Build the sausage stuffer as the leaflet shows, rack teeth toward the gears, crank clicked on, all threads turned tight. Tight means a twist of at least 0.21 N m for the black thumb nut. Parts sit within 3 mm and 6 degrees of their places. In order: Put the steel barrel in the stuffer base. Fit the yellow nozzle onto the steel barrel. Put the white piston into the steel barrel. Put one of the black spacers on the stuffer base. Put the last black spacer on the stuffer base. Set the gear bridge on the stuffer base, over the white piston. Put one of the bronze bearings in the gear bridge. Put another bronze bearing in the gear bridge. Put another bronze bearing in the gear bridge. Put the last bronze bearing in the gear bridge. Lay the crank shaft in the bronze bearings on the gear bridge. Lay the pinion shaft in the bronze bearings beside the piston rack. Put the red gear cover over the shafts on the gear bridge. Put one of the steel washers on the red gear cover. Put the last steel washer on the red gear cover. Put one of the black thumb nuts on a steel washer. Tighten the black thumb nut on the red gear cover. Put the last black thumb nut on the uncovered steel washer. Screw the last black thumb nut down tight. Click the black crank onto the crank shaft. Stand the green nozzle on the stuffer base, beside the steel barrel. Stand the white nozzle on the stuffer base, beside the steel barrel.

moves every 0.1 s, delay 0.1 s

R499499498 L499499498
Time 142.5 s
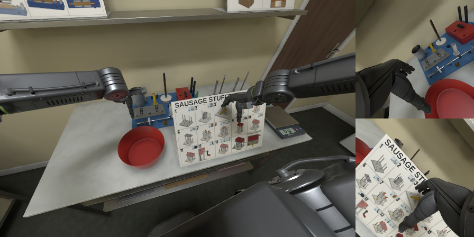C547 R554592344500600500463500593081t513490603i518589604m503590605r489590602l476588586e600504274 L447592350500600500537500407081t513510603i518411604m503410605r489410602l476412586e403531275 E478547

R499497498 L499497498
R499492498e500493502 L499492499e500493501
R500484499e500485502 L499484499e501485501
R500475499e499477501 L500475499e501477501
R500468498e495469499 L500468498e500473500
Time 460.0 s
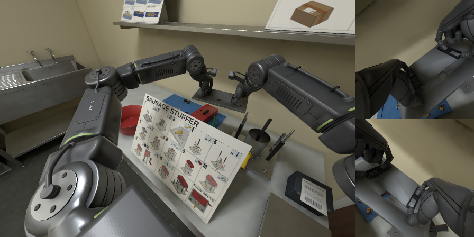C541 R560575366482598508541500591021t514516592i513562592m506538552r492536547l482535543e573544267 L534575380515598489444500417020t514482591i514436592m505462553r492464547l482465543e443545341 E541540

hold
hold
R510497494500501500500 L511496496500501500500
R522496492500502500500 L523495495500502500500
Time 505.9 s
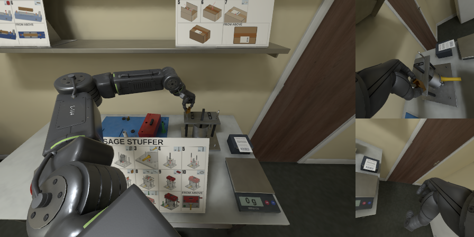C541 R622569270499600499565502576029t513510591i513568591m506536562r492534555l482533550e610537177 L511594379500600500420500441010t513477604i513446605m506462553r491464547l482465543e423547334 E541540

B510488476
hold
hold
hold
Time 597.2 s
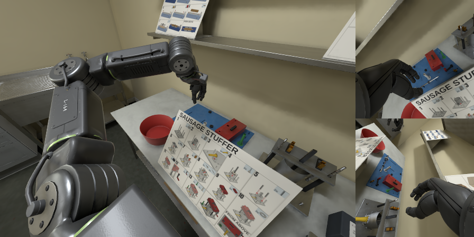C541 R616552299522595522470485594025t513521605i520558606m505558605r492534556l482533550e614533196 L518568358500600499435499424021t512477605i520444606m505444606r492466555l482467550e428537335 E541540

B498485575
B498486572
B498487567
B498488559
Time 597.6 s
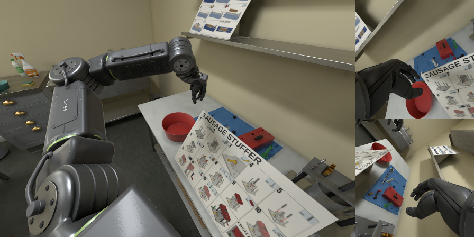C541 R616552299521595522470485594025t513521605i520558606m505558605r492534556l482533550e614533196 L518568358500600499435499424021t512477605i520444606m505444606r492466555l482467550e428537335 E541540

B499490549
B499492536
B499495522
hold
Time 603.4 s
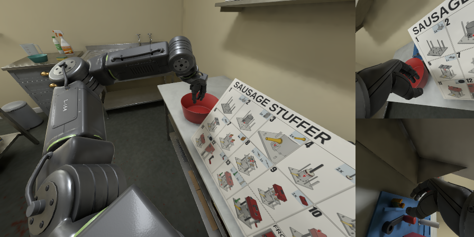C541 R612613323513585551403500525025t513521605i520558606m505558605r492534556l482533550e612567226 L518567358500600499435499424021t512477605i520444606m505444606r492466555l482467550e428537335 E541540

hold
hold
R500499500
hold
hold
R500500499
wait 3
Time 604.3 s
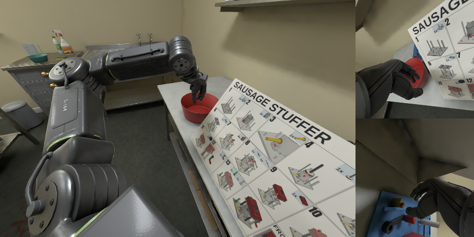C541 R612613323513585551403500525025t513521605i520558606m505558605r492534556l482533550e612567226 L518567358500600499435499424021t512477605i520444606m505444606r492466555l482467550e428537335 E541540

R500499499
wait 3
R501512500501500500500
R502524500
R502531500
R502528500
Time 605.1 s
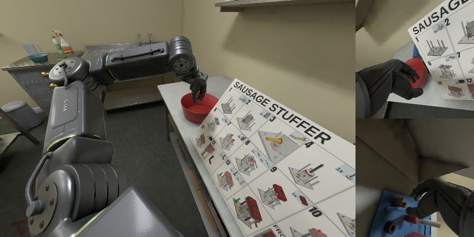C541 R613616323513585551403500525025t513521605i520558606m505558605r492534556l482533550e612569227 L518567358500600499435499424021t512477605i520444606m505444606r492466555l482467550e428537335 E541540

R501519499
hold
hold
R499500499
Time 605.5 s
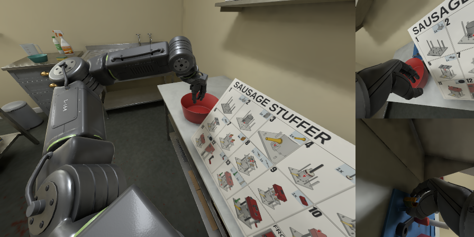C541 R613624324513585552403500525025t513521605i520558606m505558605r492534556l482533550e611573228 L518567358500600499435499424021t512477605i520444606m505444606r492466555l482467550e428537335 E541540

hold
hold
Rt500506500i500494500m500496501
hold
Ri500494500m500495500
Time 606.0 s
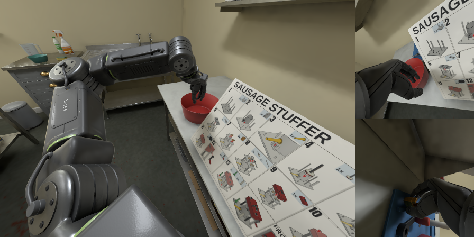C541 R613624324513585552403500525020t513523605i520555606m505556606r492534556l482533550e611573228 L518567358500600499435499424021t512477605i520444606m505444606r492466555l482467550e428537335 E541540

Rt500505500i500494500m500494500
Rt500505500i500494500m500494500
Rt500505500i500493500m500494500
Rt500503499i499497499m500498499
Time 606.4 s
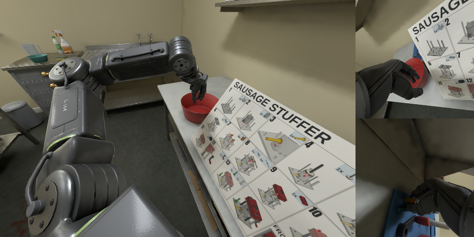C541 R613624324513585552403500525009t513528605i520550606m505550606r492534556l482533550e611573228 L518567358500600499435499424021t512477605i520444606m505444606r492466555l482467550e428537335 E541540

Rt501508497i499495498m500497498r500500498l501500499
Rt501514495i498494497m499495497l501500498
Rt501515495i499493497m499494497r500500497
Rl501500498
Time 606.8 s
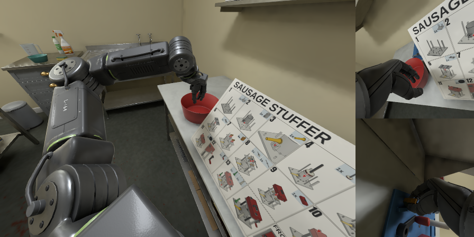C541 R613624324513585551403500525008t513529605i520549606m505550606r492534554l482533549e611573228 L518567358500600499435499424021t512477605i520444606m505444606r492466555l482467550e428537335 E541540

Rt502513495r500500498l501500498
Rr500500498
Rr500500498l500500498
hold
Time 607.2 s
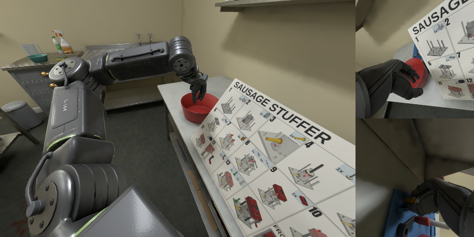C541 R613624324513585552403500525007t513529604i521549606m505550605r492534552l483533547e611573228 L518567358500600499435499424021t512477605i520444606m505444606r492466555l482467550e428537335 E541540

Rr500500498l500500498
R500498499
R499491499i498493497m500494497r500500498l500501498
R499482499e502489500
R499476499e503485499
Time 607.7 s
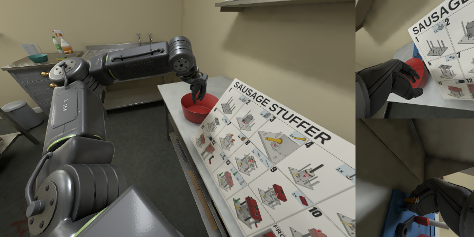C541 R613623324513585551403500525007t513529604i520549605m505549605r492533549l482533544e611573228 L518567358500600499435499424021t512477605i520444606m505444606r492466555l482467550e428537335 E541540

R499474499r500501499l500501499
R499481499
hold
hold
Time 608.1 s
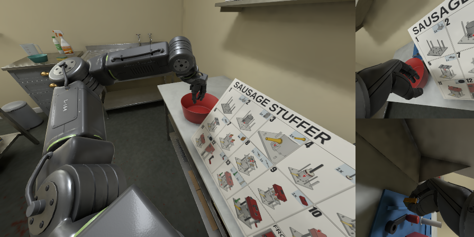C541 R613616324513585552403500525007t513529604i520549605m505549605r492534548l482534543e612568227 L518567358500600499435499424021t512477605i520444606m505444606r492466555l482467550e428537335 E541540

Rr499501499l500501500
hold
R499498498
hold
hold
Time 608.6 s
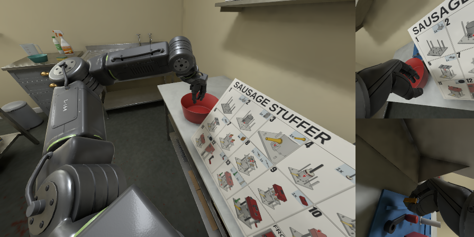C541 R613615324513585552403500525007t513529604i520549605m505549605r491535547l482535543e612568227 L518567358500600499435499424021t512477605i520444606m505444606r492466555l482467550e428537335 E541540

hold
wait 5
R504488494501499500500
R509475489
R517459482
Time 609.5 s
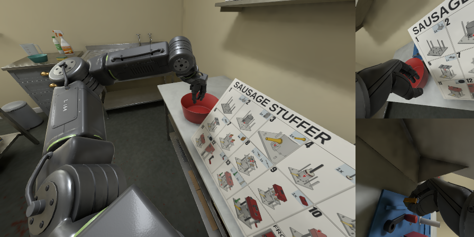C541 R614613323513584552403500525007t513529604i520549605m505549605r491535547l482535543e612568226 L518568358500600499435499424021t512477605i520444606m505444606r492466555l482467550e428537335 E541540

R522449477501501500500
R528444473501505500500e509474477
R531444472501510500500e509473474
R534445472500515500500e507471474
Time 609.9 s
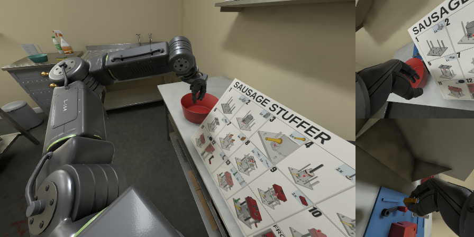C541 R621598316515584552404500527007t513529604i520549605m505549605r491535547l482535543e615562220 L518568358500600499435499424021t512477605i520444606m505444606r492466555l482467550e428537335 E541540

R535445473499519501500
R533443475498521501500
R529439477499521501500
R526438478499520501500
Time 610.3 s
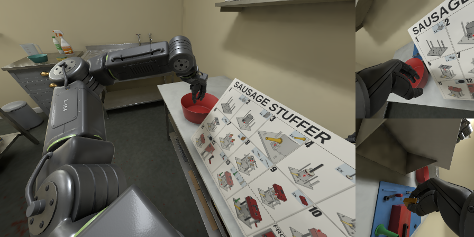C541 R632580308524585548411499546007t513529604i520549605m505549605r491535547l482535543e617552211 L518567358500600499435499424021t512477605i520444606m505444606r492466555l482467550e428537335 E541540

R525439477500519501500
R531446472501520501500e498476483
R536455466501521500500e498480479
R544466461501522500500e498485477
